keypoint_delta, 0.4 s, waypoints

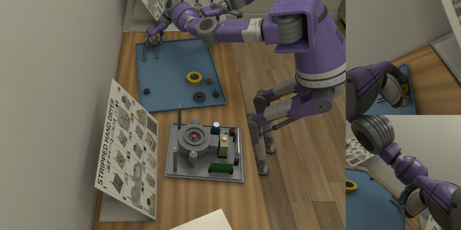R 116 896 1271, -54 82 -19, -77 -57 -27, 12, tips 15 33 124, 23 60 126, 6 60 126, -10 41 66. L -108 1005 1305, 0 100 0, 94 0 33, 39, tips 15 -20 124, 24 -74 125, 6 -74 126, -10 -40 66. Base. Camera 1027, -1 78 63, 100 1 0

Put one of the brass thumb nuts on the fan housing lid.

R500500500503503501497498499i500500500m500500500r500500500 L500500500479500493520500507t500491500i500513500m500510499r500500500 B500500500
